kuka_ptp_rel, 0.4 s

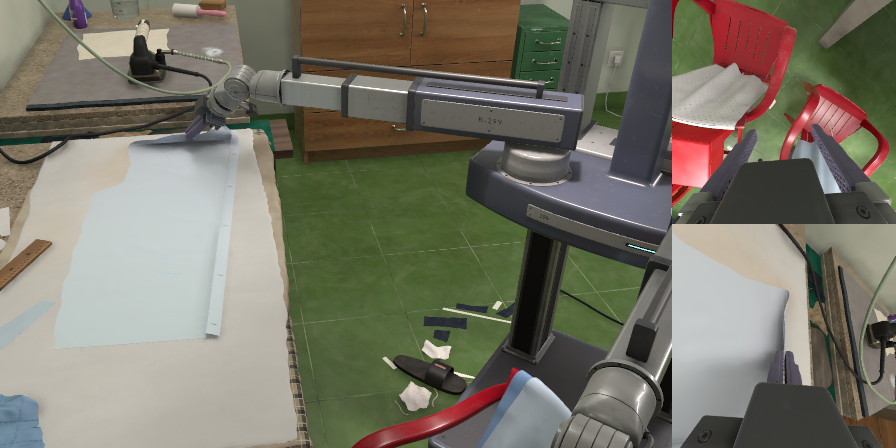R joints 72 119 119 -16 -45 -27, 255 -952 844, 4 -73 -68, -63 -54 55, 2. L joints 0 155 188 0 -90 0, 793 169 769, 0 0 -100, 0 -100 0, 80. Torso joints 518. Camera 1287 225 1537, -69 -50 -53, -58 81 0

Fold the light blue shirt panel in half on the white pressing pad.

R: PTP_REL {A1 -9.71, A2 4.7, A3 4.6, A4 -16.47, A5 -12.88, A6 14.02}
R: GRIP(0.0)
